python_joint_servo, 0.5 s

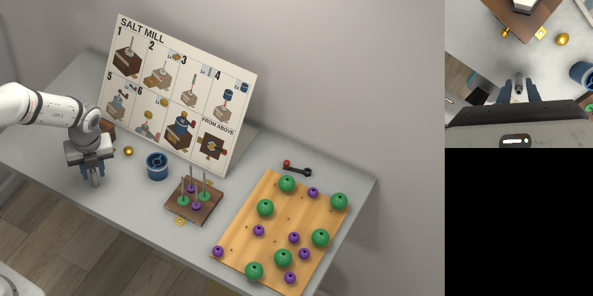R joints 0 14 126 0 40 131, 462 2 53, 0 0 -100, 76 -65 0, 30. Torso joints 385. Base. Camera -265 -847 1563, 51 33 -79, 56 -83 2
arm.servo_j([-0.005, 0.244, 2.193, 0.000, 0.705, 2.279])
arm.gripper.move(0.030)
torso.move(0.385)
base.move(0.000, 0.000, 0.000)

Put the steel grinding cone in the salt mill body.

arm.servo_j([-0.005, 0.242, 2.194, 0.000, 0.704, 2.279])
arm.gripper.move(0.000)
